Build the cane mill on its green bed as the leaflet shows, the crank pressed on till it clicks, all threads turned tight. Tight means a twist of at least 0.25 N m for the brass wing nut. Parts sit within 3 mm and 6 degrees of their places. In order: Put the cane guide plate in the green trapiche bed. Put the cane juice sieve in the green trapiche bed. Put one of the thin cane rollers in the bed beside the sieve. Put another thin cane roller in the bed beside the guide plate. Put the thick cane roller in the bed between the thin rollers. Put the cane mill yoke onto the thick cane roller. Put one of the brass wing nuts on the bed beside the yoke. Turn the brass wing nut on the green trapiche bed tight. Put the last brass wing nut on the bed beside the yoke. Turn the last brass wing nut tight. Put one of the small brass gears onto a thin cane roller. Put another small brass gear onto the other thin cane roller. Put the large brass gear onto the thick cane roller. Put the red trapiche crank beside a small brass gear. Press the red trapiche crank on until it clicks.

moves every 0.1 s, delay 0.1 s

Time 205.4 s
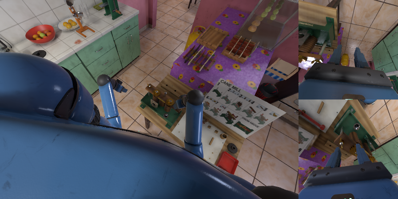C563 R552670326494597523403500475048e555651244 L452682369527590533422500563041e456652276

R525528466494503499500
R524530467495503499500
R524531468497503500500
R524531469498503500500
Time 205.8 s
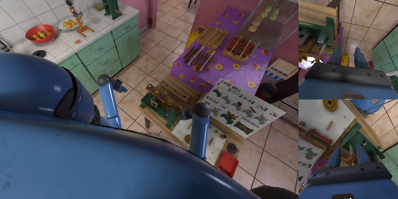C563 R564685308496599515402499480048e555652225 L452682369527590533422500563041e456652276

R523532470499503499503
R522534471499503499500
R521535471498503499500
R520536473
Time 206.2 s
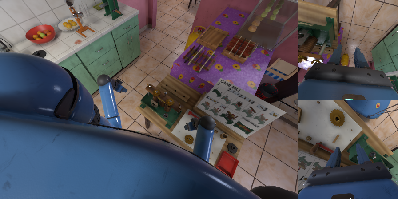C563 R573698297496599514401499484051e551651215 L452682369527590533422500563041e456652276

R519538475499503499500
R518540478499503499500
R515541480498503499500
R510538486
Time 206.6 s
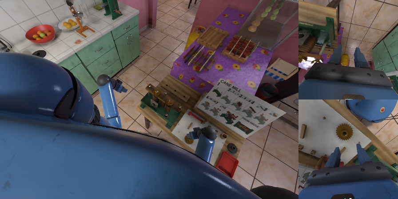C563 R581715286497599512401499487051e546650209 L452682369527590533422500563041e456652276

R506531493499502499500
R503517498
hold
hold
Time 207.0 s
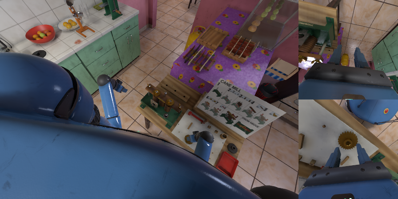C563 R583726283499599510401500490051e545650210 L452682369527590533422500563041e456652276

hold
R499506499
R499514500
R500518501
R500518500
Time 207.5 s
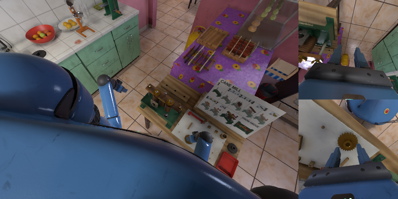C563 R583729284499599510401500490051e545650211 L452682369527590533422500563041e456652276

R500515500
R500510500500500499466
R500506500
hold
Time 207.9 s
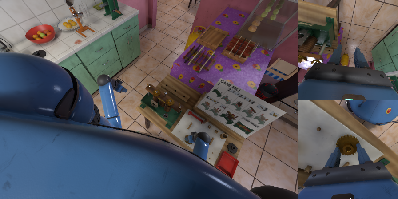C563 R583736283499599510401500490051e546650212 L452682369527590533422500563041e456652276

hold
hold
hold
R500492499
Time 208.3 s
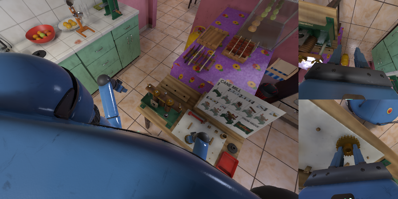C563 R583737284499599510401501490031e547650212 L452682369527590533422500563041e456652276

R499483500
R495471502
R488463502
R479458504
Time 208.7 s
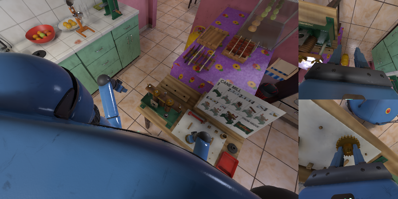C563 R581728284499599510401500490031e545649208 L451682369527590533422500563041e456652276

R472457507
R468459510
R466461513
R465463516
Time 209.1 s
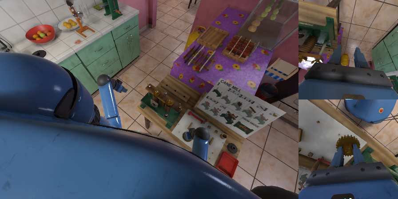C563 R571712287500599510400501490031e548649204 L452682369527590533422500563041e456652276

R466464519
R467464522
R467464524
R468465526501500501500
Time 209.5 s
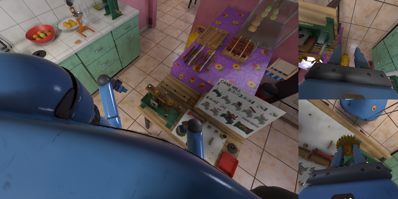C563 R554694296500599510401501490031e556651213 L452682369527590533422500563041e456652276

R470465529502500501500
R472466533504500501500
R474467536507500502500
R476467538508500502500
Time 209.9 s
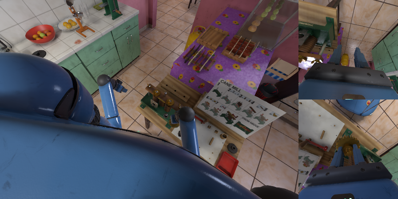C563 R541680309499599515400500490031e555652229 L452682369527590533422500563041e456652276

R479468539508500502500
R481470542507500502500
R484472544506500502500
R488475546504500501500
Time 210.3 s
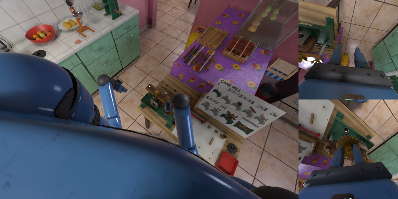C563 R533668325496597524400499490031e552651243 L452682369527590533422500563041e456652276

R492479547
R496485546497500499500
R500493542493499498500
R502506531490500497500
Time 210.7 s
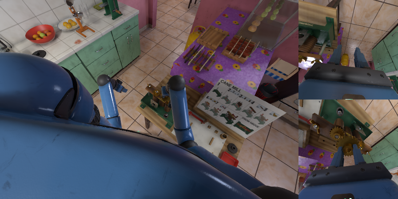C563 R529660345496597525400499490031e547644264 L452682369527590533422500563041e456652276

R503515518489500497500
R502511507493500499500
R501502500498500500500
hold
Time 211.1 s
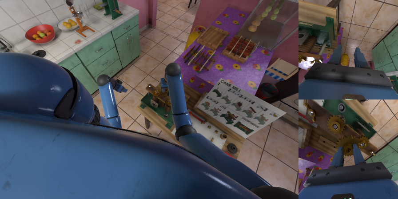C563 R530664355499599510401500490031e545637276 L452683369527590533422500563041e456652275

hold
hold
hold
R500499501
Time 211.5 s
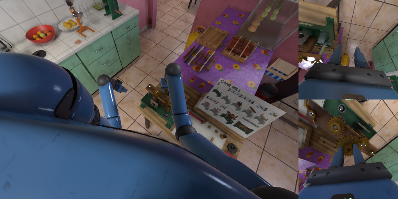C563 R530664355499599511401501490031e545637277 L452682369527590533422500563041e456652276

hold
hold
R499498499
hold
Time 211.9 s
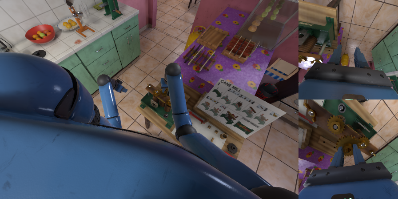C563 R530664355499599510401501490031e545637276 L452682369527590533422500563041e456652276

hold
R500499499
R501501499
R501502499
R500503499501500500500
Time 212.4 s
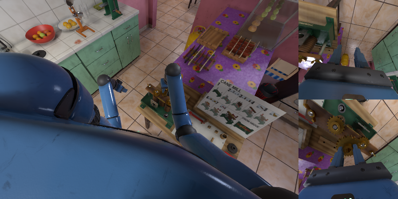C563 R530665355499599511401501490031e545637276 L452682369527590533422500563041e456652276

R500503499
R500504499
R500504500
R499504499
